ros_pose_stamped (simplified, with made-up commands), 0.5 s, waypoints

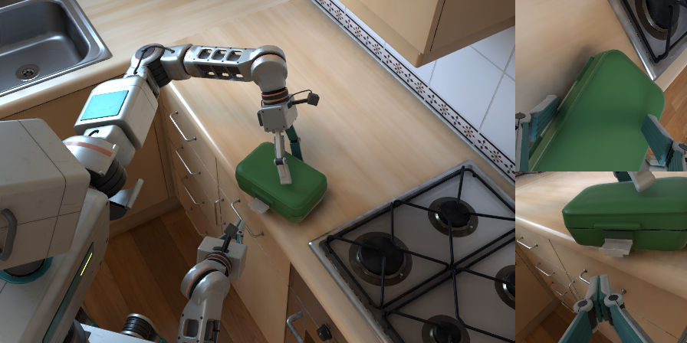R 402 337 18, 1 89 -46, 100 -1 0, 0. L 494 502 70, 34 -41 -84, -8 -91 41, 110. Camera 645 -417 1205, -16 61 -78, 97 25 0
right_pose: {position: {x: 0.4020, y: 0.3374, z: 0.0175}, orientation: {x: -0.607, y: -0.603, z: -0.368, w: 0.365}}
right_gripper: {position: 0.0000}
left_pose: {position: {x: 0.4935, y: 0.5016, z: 0.0697}, orientation: {x: 0.960, y: -0.001, z: 0.179, w: 0.215}}
left_gripper: {position: 0.1102}

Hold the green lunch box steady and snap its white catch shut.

right_pose: {position: {x: 0.4045, y: 0.3424, z: 0.0116}, orientation: {x: -0.605, y: -0.606, z: -0.366, w: 0.366}}
right_gripper: {position: 0.0003}
left_pose: {position: {x: 0.4917, y: 0.4987, z: 0.0506}, orientation: {x: 0.959, y: -0.001, z: 0.181, w: 0.216}}
left_gripper: {position: 0.1101}
